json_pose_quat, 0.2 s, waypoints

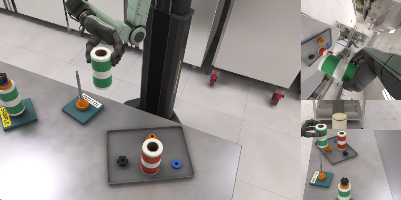R 513 136 322, 79 56 -27, -58 81 -2, 63, tips 19 14 149, 27 95 150, 5 96 150, -16 95 145. Camera 1019 675 917, -57 -37 -73, -60 80 7
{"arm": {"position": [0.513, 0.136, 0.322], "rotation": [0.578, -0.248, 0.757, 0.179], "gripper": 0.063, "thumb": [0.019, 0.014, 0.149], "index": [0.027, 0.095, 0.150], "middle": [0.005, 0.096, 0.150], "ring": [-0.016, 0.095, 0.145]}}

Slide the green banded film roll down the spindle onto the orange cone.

{"arm": {"position": [0.523, 0.090, 0.346], "rotation": [0.582, -0.222, 0.766, 0.158], "gripper": 0.048, "thumb": [0.018, 0.055, 0.140], "index": [0.027, 0.072, 0.146], "middle": [0.006, 0.083, 0.147], "ring": [-0.016, 0.089, 0.145]}}
